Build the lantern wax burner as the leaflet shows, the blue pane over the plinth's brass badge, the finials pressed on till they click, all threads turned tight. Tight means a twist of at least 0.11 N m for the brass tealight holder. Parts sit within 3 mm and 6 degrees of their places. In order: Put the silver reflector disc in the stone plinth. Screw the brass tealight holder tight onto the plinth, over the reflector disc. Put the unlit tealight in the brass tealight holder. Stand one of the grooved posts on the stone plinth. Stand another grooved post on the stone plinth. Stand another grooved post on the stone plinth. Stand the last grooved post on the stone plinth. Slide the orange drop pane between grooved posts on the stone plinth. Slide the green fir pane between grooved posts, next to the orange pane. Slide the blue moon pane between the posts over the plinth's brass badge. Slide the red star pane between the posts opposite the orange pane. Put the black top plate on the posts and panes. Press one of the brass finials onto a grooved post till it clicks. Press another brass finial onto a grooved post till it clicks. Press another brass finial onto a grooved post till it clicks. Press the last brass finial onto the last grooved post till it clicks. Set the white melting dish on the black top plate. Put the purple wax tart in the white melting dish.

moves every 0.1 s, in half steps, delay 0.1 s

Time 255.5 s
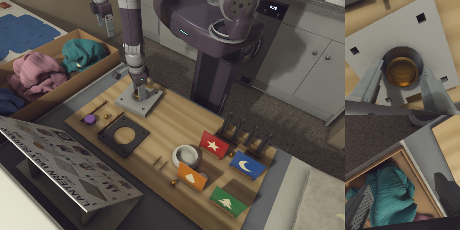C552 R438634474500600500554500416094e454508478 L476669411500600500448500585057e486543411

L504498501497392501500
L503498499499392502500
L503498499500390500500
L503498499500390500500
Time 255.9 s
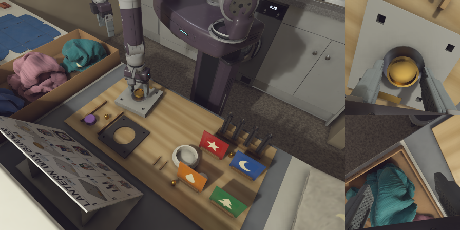C552 R438634475500600500554500416094e454508478 L477669412500600500402500519057e486543411

L503500499498390499500
L503500499498392499500
L504498501500392500500
L504498499499392502500
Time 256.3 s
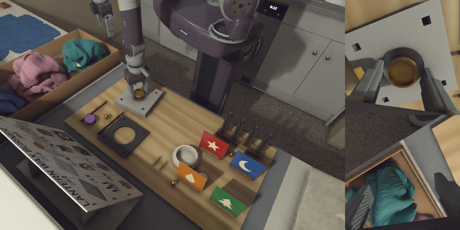C552 R438634474500600500554500416094e454508478 L476669411500600500420500440057e486543411

L503500499500390500500
L503498499500390500500
L503500499500392500500
Re498500499 L503498499499392502500e506502500
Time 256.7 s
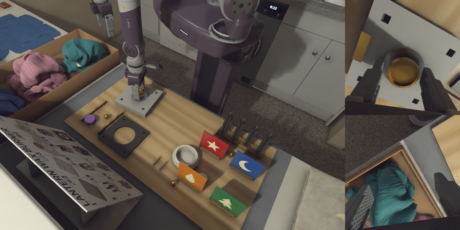C552 R439634474500600500554500416094e454508478 L477669412500600500490500401057e485543411

L504498499500398500500
L504498499500406500500
L503500499500404500500
L501498498500396500500
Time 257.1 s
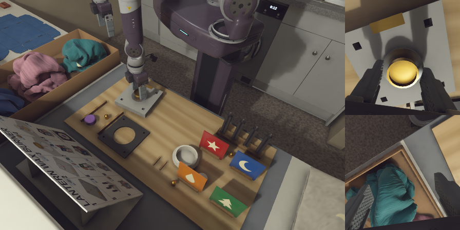C552 R439634475500600500554500416094e454508478 L477669412500600500562500421057e486543411

L500498500498392499500
L502498501498392499500
L503500499499390502500
L503498499499390502500
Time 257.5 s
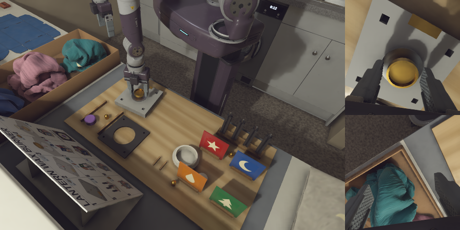C552 R438634474500600500554500416094e454508478 L477669412501600500599499489057e485543411

L503498499499392502500
L502498501500392500500
L502498501500390500500
L503498499498390499484
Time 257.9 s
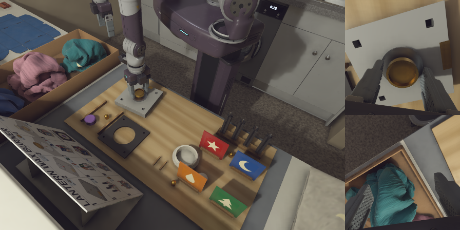C552 R439634474500600500554500416094e454508478 L477669411500600500575500566057e486543411

L503498499497420501500
L503500499499464502500
hold
hold
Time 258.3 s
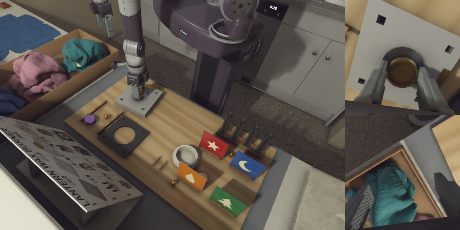C552 R438634474500600500554500416094e454508478 L477669411500600500527500596045e486543411

L503500499500502500495
hold
hold
L503500499500546500500
L503500499500592500500
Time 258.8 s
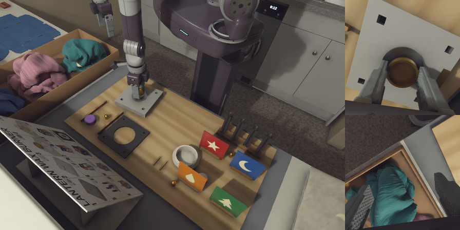C552 R438634475500600500554500416094e454508478 L477669411500600500527500596045e486543411

L502500501500610500500
L502500501500610500500
L502500501501610498500
L502500501503612499500
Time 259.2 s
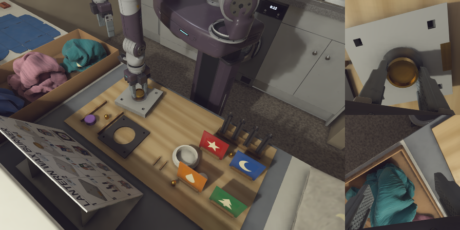C552 R438634474500600500554500416094e454508478 L477669411500600500585501553045e486543411

L502500501503612499500
L502500501503610499500
L502500501501610498500
L502500501500610500500
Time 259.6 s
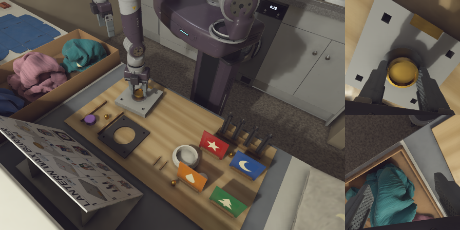C552 R439634474500600500554500416094e454508478 L477669411500600500596500472045e486543411

L502500501500610500500
Re498500499 L502500501502608501500e506502500
L502500501503610499500
L502500501501610498500
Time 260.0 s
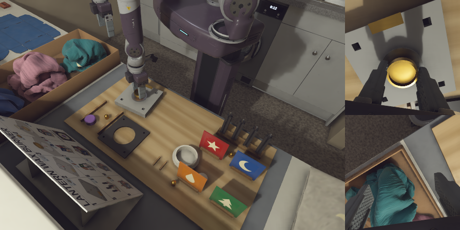C552 R438634474500600500554500416094e454508478 L477669411500600500545500411045e485543411

L502500501502608501500
L502500501501610503500
L502500501502610501500
L502500501502610501500
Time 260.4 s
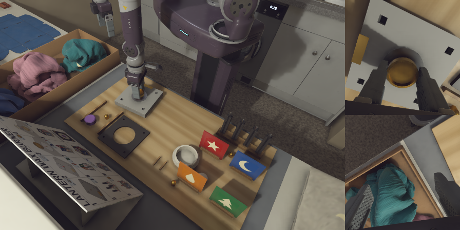C552 R439634475500600500554500416094e454508478 L477669411500600499465499406045e487543411

L504500501502610501500
L504500501503610499500
L504500501503610499500
L504500501503610499500
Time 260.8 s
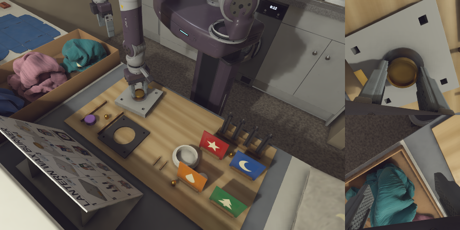C552 R438634474500600500554500416094e454508478 L477669411500600499407500463045e486543411

L504500501503608499500
L504500501502610501500
L504500501500610500500
L504500501500610500500
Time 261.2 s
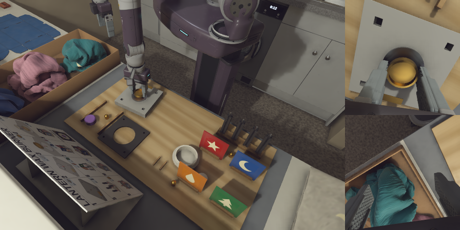C552 R438634474500600500554500416094e454508478 L477669411500600500410500544045e486543411

L504500501502610501500
L504500501503600499512
L504500501503562499500
L504500501502522501500
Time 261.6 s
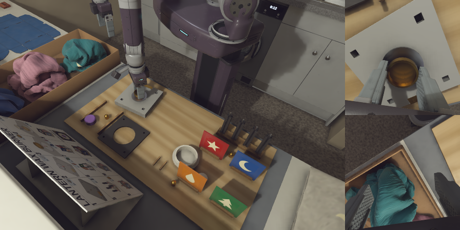C552 R438634474500600500554500416094e454508478 L477669411500600499469501595050e486543411

hold
L503498499500492500500
L501498498500452500500
L503498499500412500500
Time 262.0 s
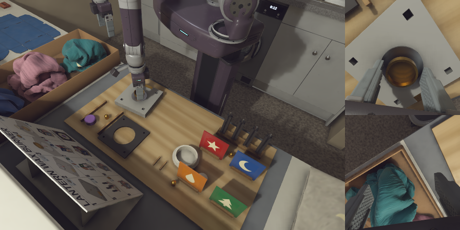C552 R439634475500600500554500416094e454508478 L477669412500600500477500597057e486543411

L502498501498392499500
L502498501498390499500
L503500499497390501500
L503500499499390502500
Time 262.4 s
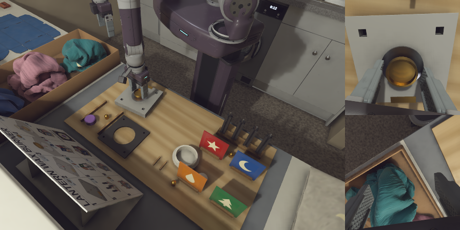C552 R438634474500600500554500416094e454508478 L476669412500600500418500557057e485543411

L503498499500390500500
L503498499500390500500
L504500499498392499500
L502498501498392499500
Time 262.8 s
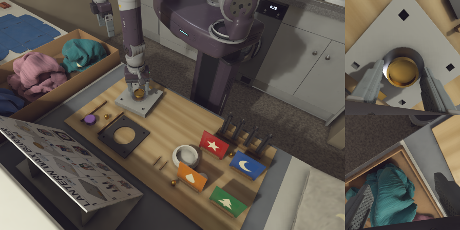C552 R438634474500600500554500416094e454508478 L477669411500600500403500478057e486543411

L503498499500392500500
L504500499499390502500
L504500499499390502500
L504498499500390500500
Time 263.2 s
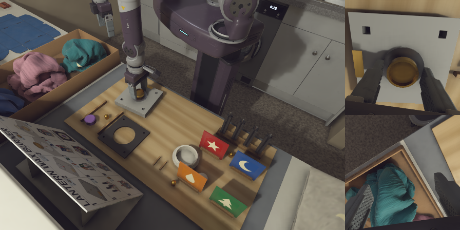C552 R438634475500600500554500416094e454508478 L476669411500600500450500413057e486543411

L503498499500392500500
L503500499500392500500
L504500499500394500500
L503498499500396500500
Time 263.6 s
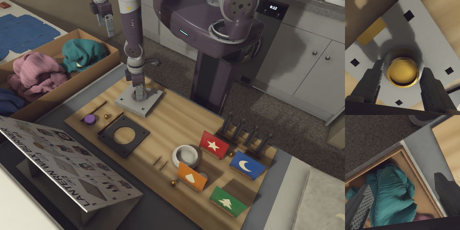C552 R438634474500600500554500416094e454508478 L477669411500600500530500405057e486543411

L500498500500394500500
L502498501498392499500
L503498499498392499500
L501498498499390502500
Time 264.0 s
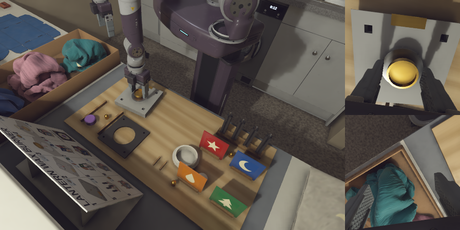C552 R439634474500600500554500416094e454508478 L477669412500600500590500456057e485543411

L501498498499390502500
L504498499500392500500
L504500501500392500500
L500500500497392501500
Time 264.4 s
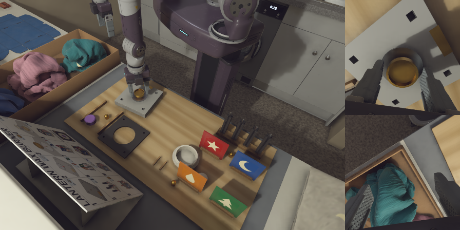C552 R438634474500600500554500416094e454508478 L477669411500600500593500536057e486543411

L503498499497390501500
L503498499500396500484
L502498501500432500500
hold
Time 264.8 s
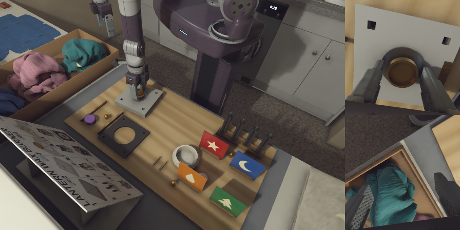C552 R438634475500600500554500416094e454508478 L477669411500600500537500593045e486543411

L503498499500498500500
L503498499499502502495
hold
L503498499500500500500
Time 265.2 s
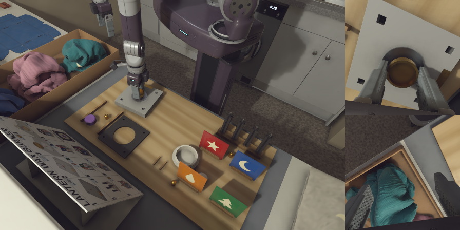C552 R438634475500600500554500416094e454508478 L477669411500600500527500596045e486543411

hold
hold
L504498499500546500500
L504498499500592500500
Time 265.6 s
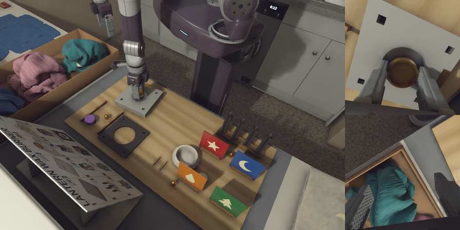C552 R438634474500600500554500416094e454508478 L477669411500600500527500596045e486543411

L503498499500610500500
L503498499502610501500
L503500499502610501500
L503500499501608498500
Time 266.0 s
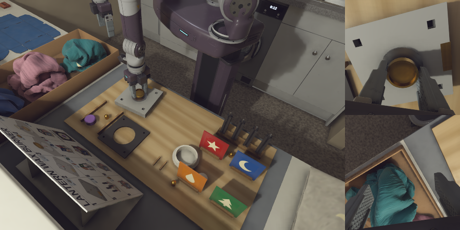C552 R438634475500600500554500416094e454508478 L477669411500600500580500560045e486543411

L502498501501608498500
L502498501503610499500
L502498501503610499500
L502498501500608500500
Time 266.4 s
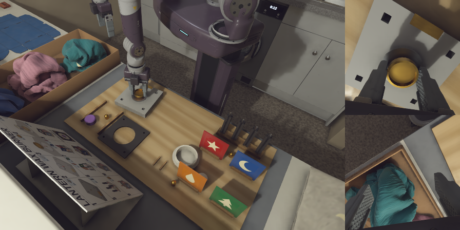C552 R438634474500600500554500416094e454508478 L477669411500600500596500472045e486543411

L502498501500608500500
Re498500499 L502498501500610500500e506502500
L502498501501608498500
L502500501501608498500
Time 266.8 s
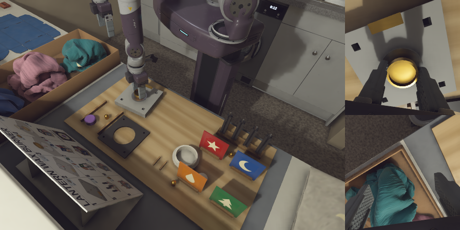C552 R438634474500600500554500416094e454508478 L477669411500600500553500415045e485543411

L502500501500608500500
L502500501502608501500
L502500501502610501500
L502500501502610501500
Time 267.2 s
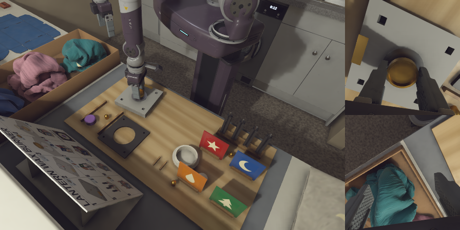C552 R439634475500600500554500416094e454508478 L477669411501600499464500407045e486543411

L504500501504610501500
L504500501504610501500
L504498501503608499500
L504500501503610499500
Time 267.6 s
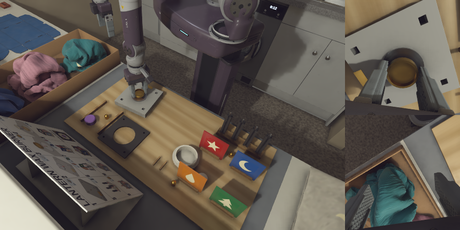C552 R439634474500600500554500416094e454508478 L477669411500600499407499463045e487543411

L504500501503610499500
L504500501503608499500
L504500501502608501500
L504500501500610500500
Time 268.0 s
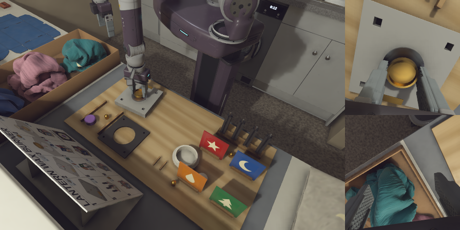C552 R439634474500600500554500416094e454508478 L477669411500600500410500544045e486543411

L504500501500610500500
L504500501503602499512
L504498501503562499500
L504498501500522500500
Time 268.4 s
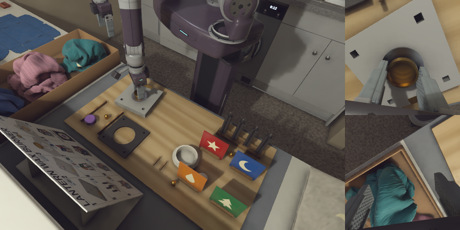C552 R439634474500600500554500416094e454508478 L476669411500600500470500595045e486543411

hold
L503500499500490500500
L503500499500452500500
L503500499500412500500
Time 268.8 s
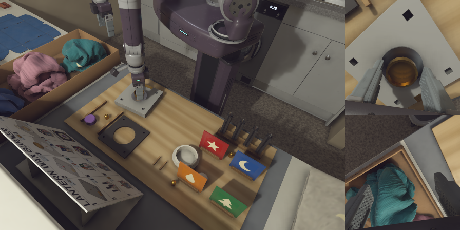C552 R438634475500600500554500416094e454508478 L477669411500600500477500597057e486543411

L502498501499392502500
L503498499499390502500
L504498499500390500500
L504498499498390499500
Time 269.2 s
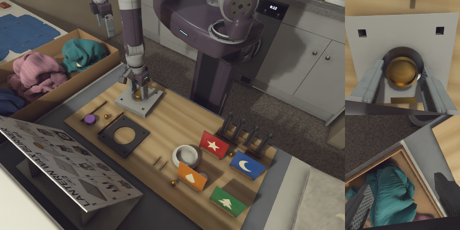C552 R438634474500600500554500416094e454508478 L477669411500600500418500557057e486543411

L503500499498390499500
L502500501500390500500
L503498499500392500500
L503498499498392499500
